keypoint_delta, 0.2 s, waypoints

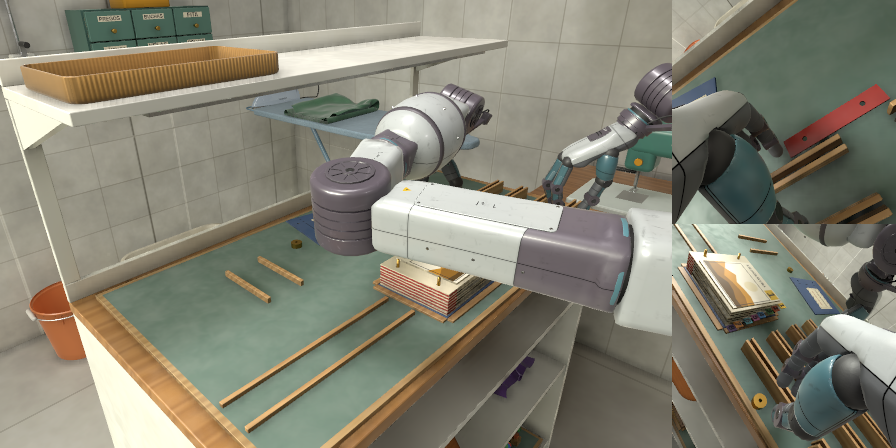R 482 397 900, 0 100 0, -97 0 26, 21, tips 21 48 153, 30 90 155, 6 89 155. L 242 469 1054, 23 94 -24, 66 -34 -67, 50, tips 22 -10 153, 22 -106 155, 9 -54 92. Base. Camera 519, -1 43 90, 100 2 0

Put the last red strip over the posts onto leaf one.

R500500500505500499496500501t501501500i500501500m500500500 L502505502503499498497502504t500500500i500500500m500500500 B500500500
